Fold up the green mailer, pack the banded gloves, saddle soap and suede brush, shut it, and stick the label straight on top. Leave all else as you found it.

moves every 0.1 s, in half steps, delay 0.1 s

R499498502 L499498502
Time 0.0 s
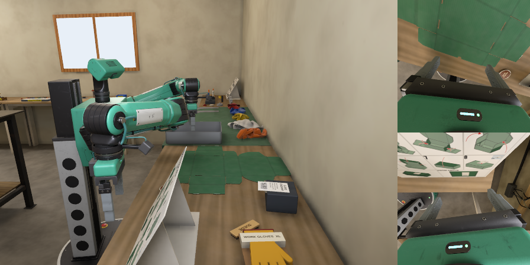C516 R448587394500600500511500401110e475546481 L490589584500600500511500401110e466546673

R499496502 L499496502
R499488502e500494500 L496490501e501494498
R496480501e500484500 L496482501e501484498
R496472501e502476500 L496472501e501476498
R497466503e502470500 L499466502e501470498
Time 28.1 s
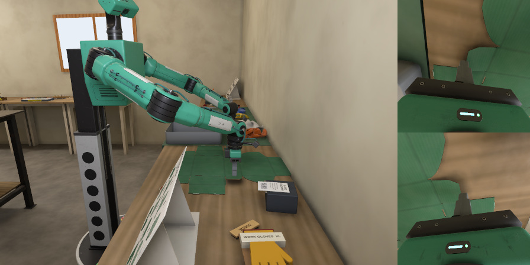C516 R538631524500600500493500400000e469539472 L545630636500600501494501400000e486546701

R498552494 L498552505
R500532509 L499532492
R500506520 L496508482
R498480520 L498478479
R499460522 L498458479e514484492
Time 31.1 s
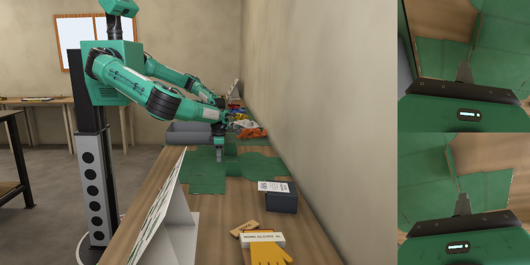C516 R518620541500600501494501400000e468536470 L523620621501600500494500400000e486545701

R374524457e430504439 L381526563
R376524456e430500443 L383524562
R379526457 L387526560
R397530464 L404532550
R421540473 L425540537e462506532
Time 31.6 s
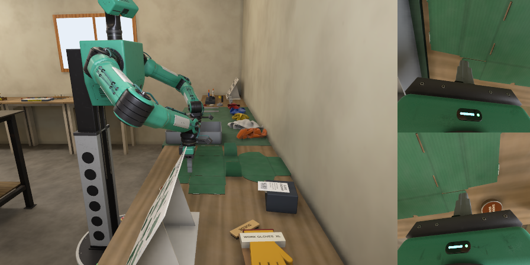C516 R485627529500600501494501400000e448536453 L492627638501600500494500400000e470547722

R456554484 L457554521
R484560494 L484560509
R497544499 L496546502
R500520500 L498522501
R497510499 L498510501
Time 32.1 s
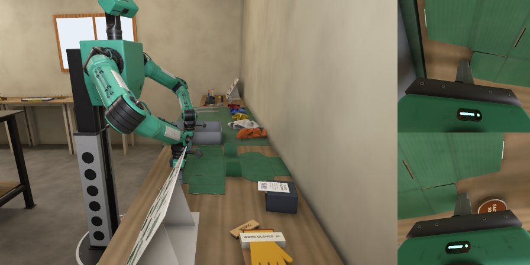C516 R477640526499600501494501400000e442541451 L484640642500600500494500400000e464551725

R496510500 L498508501
R498506501
hold
hold
R498504510 L497504488
R496502517 L495502478
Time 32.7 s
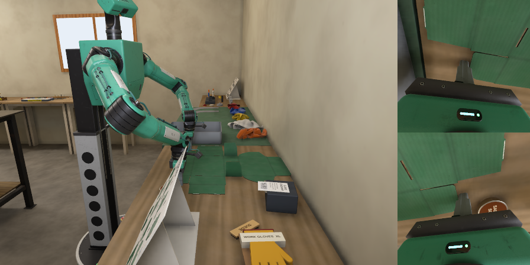C516 R477641526500600501494501400000e442542451 L484641642500600500494500400000e463552724

R497500519 L496500480
R498494512 L497494488
R498480512e509490500 L497480488
R498466516 L498464486
R499456522 L498456479
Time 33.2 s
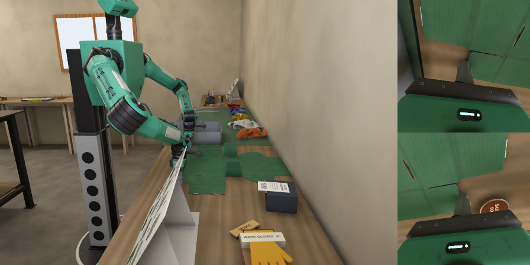C516 R476640527499600499493499400000e443542452 L484639640500600502494502400000e465552723

R500452526 L495454474e518486492
R502454534 L496456465
R500462535 L496460465
R498478512 L498476490
R496498482 L500498520
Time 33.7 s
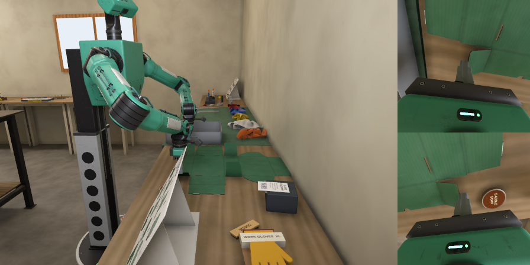C516 R477628532499600499493499400000e445539452 L483627635500600502494502400000e469549722

R496522467 L500524535
R495542467 L499544533
R496556480e498514505 L500556520
R498554496 L500552504
R502532510 L498532490
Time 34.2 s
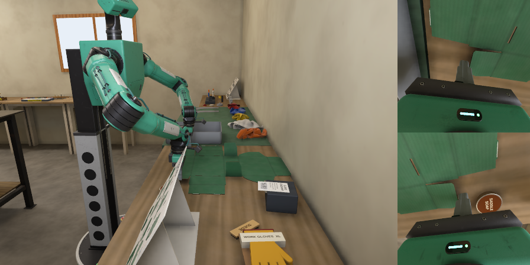C516 R476636526499600501494500400000e441539450 L484635641500600500494500400000e464550725

R499508518 L496508482
R498480520 L496480482
R499460522 L496460480e518490490
R501452532 L496454471
R502454540 L496454460
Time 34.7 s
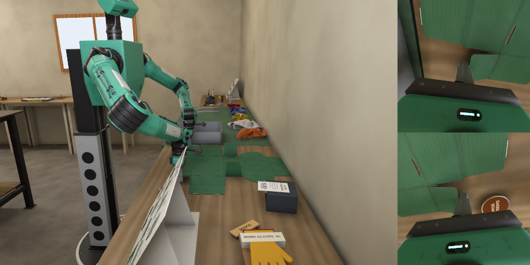C516 R476636530499600500494500400000e444541452 L484635638500600501494501400000e466551723

R504462555 L496460445
R505472566e544512535 L494470435
R504482568504500498500e542514536 L495482433496500502500
R502490565508500499500e531516532 L494490437492500501500
R500502561511500500500 L492502442489500500500
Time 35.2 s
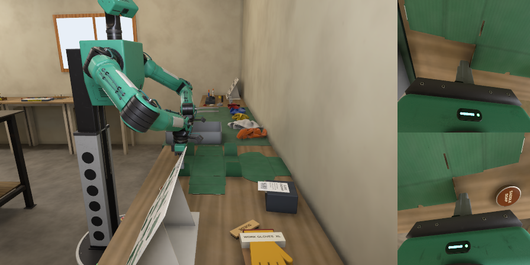C516 R478627544500600501494501400000e452543458 L483627623500600499494499400000e473554713

R501514556511500500500 L493514444489502500500
R502528549510500498500 L494528450489500500500
R502538540510500498500 L495538459489500500500e500524474
R500544530510500498500 L496544471491500500500e496520482
R500544520508500499500 L496544482491500500500
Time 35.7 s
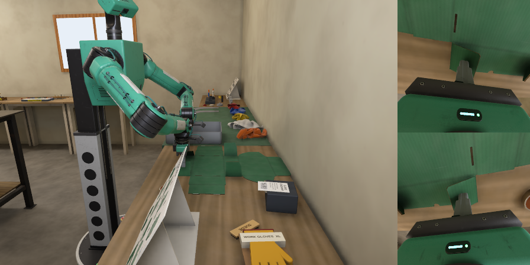C516 R478633558500599511494511401000e456550466 L482632609499600490494490401000e475560704

R498534510506500499500 L498534490
R497522503 L497522497496500500500
hold
R498510501 L497506499
R498470496501500502500e504482489 L498468505
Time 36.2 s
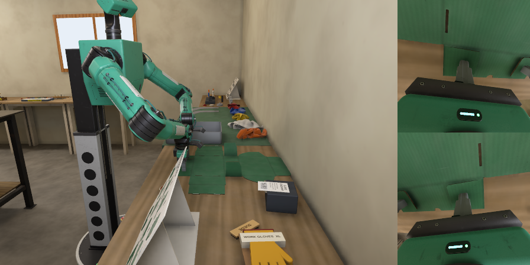C516 R479639561501599515494515401000e455553468 L482638606500599485494485401000e473563703

R496422486498500501500e507458475 L500420515503500501500
R495390467483500501500e516444478 L501390537517500499500
R483394451470500502500e522442486 L501394548529506496540
R449434457477500503500 L518436521519530494540
R418482472 L534484483504556494540
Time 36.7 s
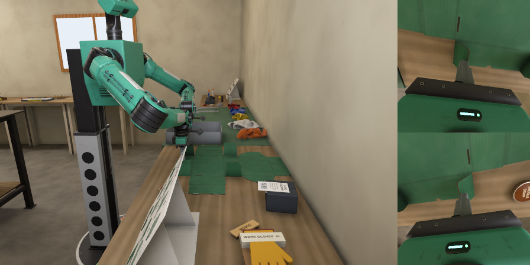C516 R477619554500600504494504400000e458543463 L482619613500600496492496400008e478554706

R429520483 L541506465498568495540
R464542492 L542506462495570493540e532476469
R486560497 L543506464493570494521e529474472
R496568500 L544508466493570494500e525478472
R498570501 L541508465493570494500e522482471
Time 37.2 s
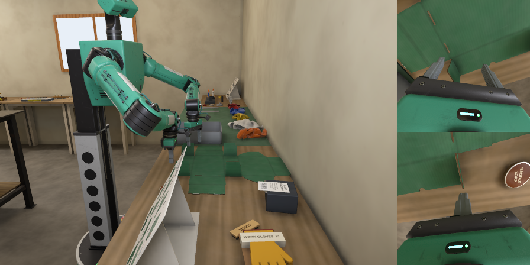C516 R464625550499600500493500400000e452547461 L493618605503600493437497423090e486547699

R496564502 L539506464493570494500e522482471
R498538501 L537508464493570494500e521482469
L538510466493568494500
R498500501 L533516470493566494500
L526522475493558494500
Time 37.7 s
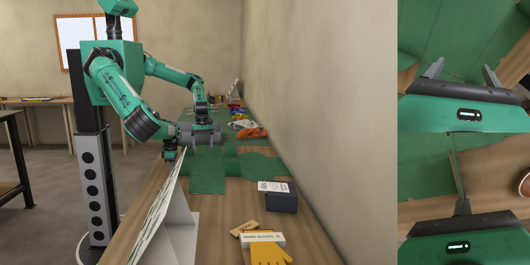C516 R464638550499600500493500400000e451552463 L506622594500599485401498485090e493542689

L519536479496536495500
L513550484
L504560489
L500562496e492530477
L497546499
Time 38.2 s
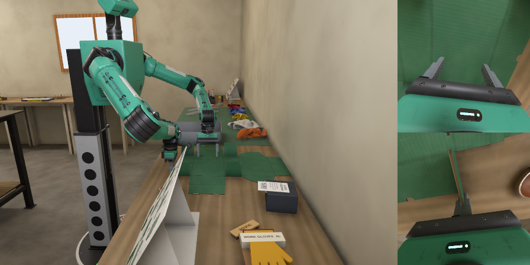C516 R464638550499600501493500400000e451552463 L510633589499599483400500507090e493547683

L498526501
L498516501
L498516501
L498518501
hold
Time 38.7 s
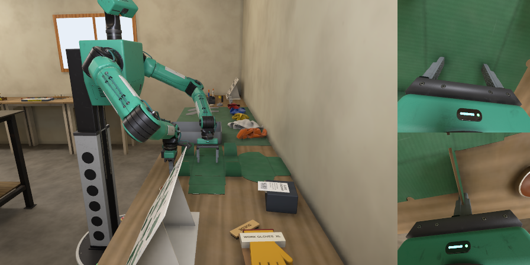C516 R464638550499600500493500400000e451552463 L510640589499598483400500506090e492550681

hold
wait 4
R502498499
hold
hold
hold
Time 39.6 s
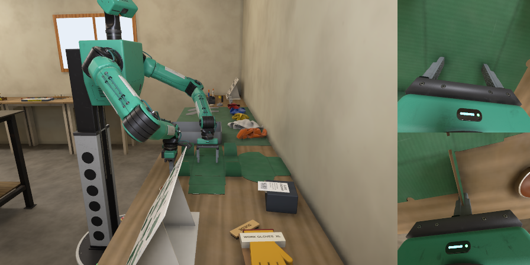C516 R464638550499600500493500400000e451552463 L510640589499599483400500506090e492550681

R503478501499500503500
R508458503501500506500 L498520501
R516446502501500506500e517470495
R528444499501500506500e522464495
R542446497501500506500
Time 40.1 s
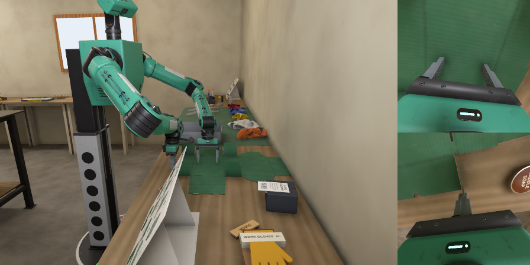C516 R466629550495600501493500400000e453548462 L510640589499599483400500506090e492550681

R554450498501500506500
R566458495500500504500
R572468495500500504500
R576482495501500506500
R578494494501500506500
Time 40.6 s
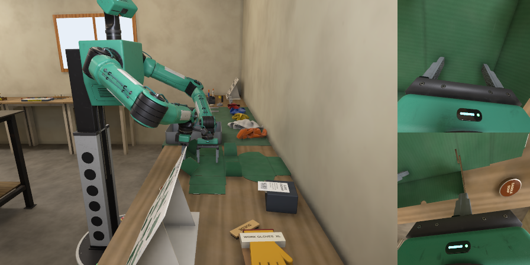C516 R481618549487599501493500400000e459540462 L510640589499599483400500506090e492550681

R574506494500500504500
R569514494500500504500e526498526
R561520495500500504500e527498527
R551518497502500504500
R540492498
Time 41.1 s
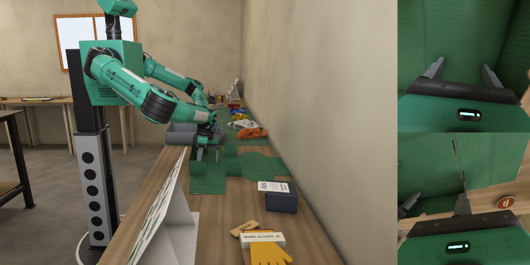C516 R499620548481598501493500400000e466539468 L510640589499599483400500506090e492550681

R541466495499500498540
R569468494499500492500
R602484493498500486500
R617492493499500483500
R617492493499500483500e534488538
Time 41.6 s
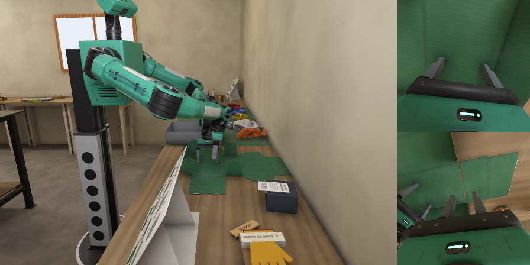C516 R522615546489599501493501400040e472536475 L510640589499599483400500506090e492550681

R610498491499500483500e533490540
R599506492497500484500e529498542
R563528494
R525546498
R504558500
